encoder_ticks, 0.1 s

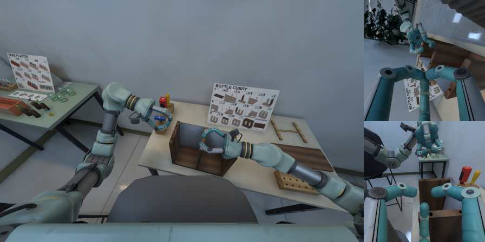R joints 17 60 -43 133 -85 21 -113, 369 -79 296, 32 93 -15, 79 -35 -49, 30, tips 0 -23 133, 20 11 133, -20 12 133. L joints 38 17 -12 104 -124 126 137, 428 42 353, -24 -89 -38, -63 44 -64, 4, tips 0 11 132, 8 -5 131, -9 -4 132. Torso joints 436. Base. Head 0 49. Camera 103 -1 728, 66 0 -75, 0 -100 0
2238,2725,1555,3558,1080,2291,758,30,0,-23,133,20,11,133,-20,12,133,2481,2246,1912,3228,637,3481,3605,4,0,11,132,8,-5,131,-9,-4,132,436,0,0,2048,2049,2603

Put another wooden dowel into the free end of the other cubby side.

2238,2725,1555,3558,1080,2291,758,30,0,-23,133,19,11,133,-19,12,133,2424,2209,1969,3217,633,3501,3695,0,0,0,124,-2,5,122,3,5,120,436,0,0,2048,2049,2603
